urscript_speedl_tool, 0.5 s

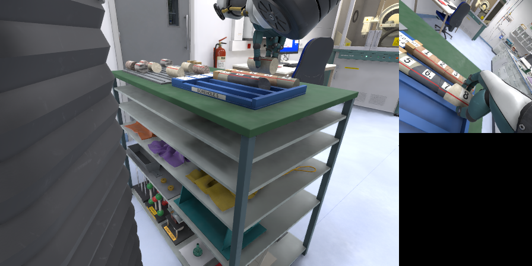R 206 70 710, 6 100 5, 76 -8 65, 42, tips 15 16 124, 24 73 125, 6 73 125, -10 42 56, -22 42 51. Base. Camera 1060, 0 41 91, 100 -1 0

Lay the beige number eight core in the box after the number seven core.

speedl(in_tool([-0.062, 0.044, 0.007, -0.01, 0.01, 0.01]), a=5)
rq_move(182)
set_thumb([0.000, 0.000, 0.000])
set_index([0.000, 0.000, 0.000])
set_middle([0.000, 0.000, 0.000])
set_ring([0.000, 0.000, 0.000])
set_little([0.000, 0.000, 0.000])
set_base([0.000, 0.000, 0.000])
